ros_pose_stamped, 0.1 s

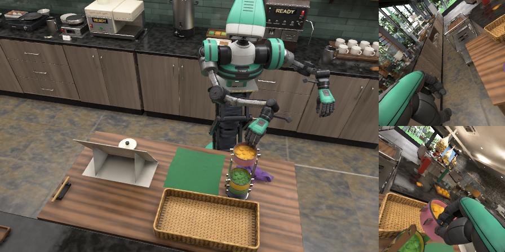R 640 -47 1146, 26 -25 -93, 69 -63 36, 0, tips 16 41 124, 22 56 126, 5 53 125, -12 56 121, -28 52 110. L 401 399 1137, 18 1 -98, -98 1 -18, 28, tips 15 -25 124, 21 -69 125, 5 -68 125, -13 -69 121, -28 -71 109. Base. Camera 1527 -435 2103, -74 6 -67, 7 100 1
right_pose: {position: {x: 0.6405, y: -0.0472, z: 1.1462}, orientation: {x: 0.900, y: 0.395, z: 0.070, w: 0.171}}
right_gripper: {position: 0.0000}
right_thumb: {thumb_x: 0.0162, thumb_y: 0.0413, thumb_z: 0.1241}
right_index: {index_x: 0.0218, index_y: 0.0560, index_z: 0.1256}
right_middle: {middle_x: 0.0051, middle_y: 0.0528, middle_z: 0.1254}
right_ring: {ring_x: -0.0125, ring_y: 0.0557, ring_z: 0.1215}
right_little: {little_x: -0.0280, little_y: 0.0516, little_z: 0.1095}
left_pose: {position: {x: 0.4012, y: 0.3988, z: 1.1370}, orientation: {x: -0.702, y: 0.707, z: -0.063, w: 0.067}}
left_gripper: {position: 0.0285}
left_thumb: {thumb_x: 0.0152, thumb_y: -0.0249, thumb_z: 0.1239}
left_index: {index_x: 0.0213, index_y: -0.0687, index_z: 0.1253}
left_middle: {middle_x: 0.0045, middle_y: -0.0681, middle_z: 0.1255}
left_ring: {ring_x: -0.0128, ring_y: -0.0689, ring_z: 0.1213}
left_little: {little_x: -0.0277, little_y: -0.0708, little_z: 0.1093}
base: {forward: 0.0000, left: 0.0000, turn_left: 0.000}

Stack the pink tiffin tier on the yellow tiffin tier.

right_pose: {position: {x: 0.6409, y: -0.0472, z: 1.1450}, orientation: {x: 0.889, y: 0.415, z: 0.071, w: 0.183}}
right_thumb: {thumb_x: 0.0145, thumb_y: 0.0763, thumb_z: 0.1042}
right_index: {index_x: 0.0187, index_y: 0.0306, index_z: 0.1126}
right_middle: {middle_x: 0.0051, middle_y: 0.0437, middle_z: 0.1210}
right_ring: {ring_x: -0.0114, ring_y: 0.0502, ring_z: 0.1192}
right_little: {little_x: -0.0279, little_y: 0.0516, little_z: 0.1095}
left_pose: {position: {x: 0.4010, y: 0.3987, z: 1.1372}, orientation: {x: -0.701, y: 0.707, z: -0.063, w: 0.067}}
left_thumb: {thumb_x: 0.0150, thumb_y: -0.0241, thumb_z: 0.1239}
left_index: {index_x: 0.0213, index_y: -0.0695, index_z: 0.1251}
left_ring: {ring_x: -0.0128, ring_y: -0.0691, ring_z: 0.1214}
left_little: {little_x: -0.0277, little_y: -0.0709, little_z: 0.1093}
base: {forward: -0.0001, left: 0.0001, turn_left: 0.000}
